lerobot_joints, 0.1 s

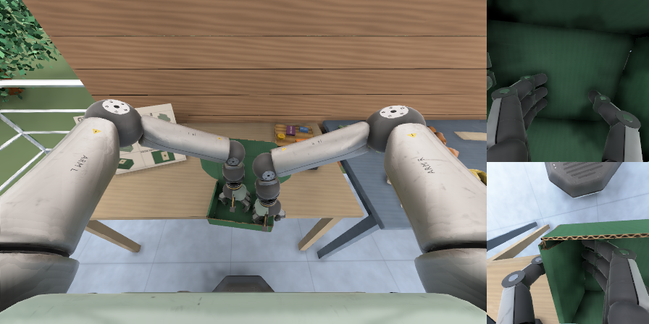R joints 91 18 -117 114 -72 -8 102, 394 -100 815, -1 -13 -99, 14 98 -13, 45, tips 0 -33 145, 23 31 147, 0 31 147, -23 31 147. L joints 93 10 -120 96 -61 2 78, 462 36 802, -3 1 -100, 12 99 0, 66, tips 0 42 145, 23 -41 147, 0 -41 146, -23 -42 147. Torso joints 737. Base. Head 0 49. Camera 131 3 1461, 66 0 -75, 0 -100 0
{"right_j1.pos": 91.0, "right_j2.pos": 18.2, "right_j3.pos": -116.6, "right_j4.pos": 113.5, "right_j5.pos": -72.5, "right_j6.pos": -8.2, "right_j7.pos": 102.3, "right_grip.pos": 36, "right_thumb_x.pos": 0.0, "right_thumb_y.pos": -32.5, "right_thumb_z.pos": 145.1, "right_index_x.pos": 23.0, "right_index_y.pos": 30.6, "right_index_z.pos": 146.7, "right_middle_x.pos": 0.0, "right_middle_y.pos": 30.6, "right_middle_z.pos": 146.6, "right_ring_x.pos": -23.0, "right_ring_y.pos": 30.6, "right_ring_z.pos": 146.8, "left_j1.pos": 92.9, "left_j2.pos": 10.2, "left_j3.pos": -120.4, "left_j4.pos": 96.1, "left_j5.pos": -60.8, "left_j6.pos": 1.6, "left_j7.pos": 78.0, "left_grip.pos": 52, "left_thumb_x.pos": 0.0, "left_thumb_y.pos": 42.3, "left_thumb_z.pos": 144.6, "left_index_x.pos": 23.0, "left_index_y.pos": -41.0, "left_index_z.pos": 146.6, "left_middle_x.pos": 0.0, "left_middle_y.pos": -41.0, "left_middle_z.pos": 146.1, "left_ring_x.pos": -23.0, "left_ring_y.pos": -42.4, "left_ring_z.pos": 146.7, "t1.pos": 736.9, "forward.pos": 0.0, "left.pos": 0.0, "turn_left.pos": 0.0, "pan.pos": -0.1, "tilt.pos": 48.7}

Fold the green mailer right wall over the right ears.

{"right_j1.pos": 91.0, "right_j2.pos": 18.2, "right_j3.pos": -116.7, "right_j4.pos": 113.3, "right_j5.pos": -72.4, "right_j6.pos": -8.1, "right_j7.pos": 102.0, "right_grip.pos": 35, "right_thumb_x.pos": 0.0, "right_thumb_y.pos": -31.4, "right_thumb_z.pos": 145.1, "right_index_x.pos": 23.0, "right_index_y.pos": 30.3, "right_index_z.pos": 146.9, "right_middle_x.pos": 0.0, "right_middle_y.pos": 30.5, "right_middle_z.pos": 146.6, "right_ring_x.pos": -23.0, "right_ring_y.pos": 29.0, "right_ring_z.pos": 146.8, "left_j1.pos": 92.1, "left_j2.pos": 8.3, "left_j3.pos": -121.0, "left_j4.pos": 93.6, "left_j5.pos": -61.7, "left_j6.pos": 2.9, "left_j7.pos": 77.8, "left_grip.pos": 52, "left_thumb_x.pos": 0.0, "left_thumb_y.pos": 42.4, "left_thumb_z.pos": 144.6, "left_index_x.pos": 23.0, "left_index_y.pos": -41.5, "left_index_z.pos": 146.7, "left_middle_x.pos": 0.0, "left_middle_y.pos": -41.4, "left_middle_z.pos": 146.2, "left_ring_x.pos": -23.0, "left_ring_y.pos": -57.5, "left_ring_z.pos": 148.0, "t1.pos": 736.1, "forward.pos": 0.1, "left.pos": -0.1, "turn_left.pos": 0.0, "pan.pos": -0.1, "tilt.pos": 48.8}
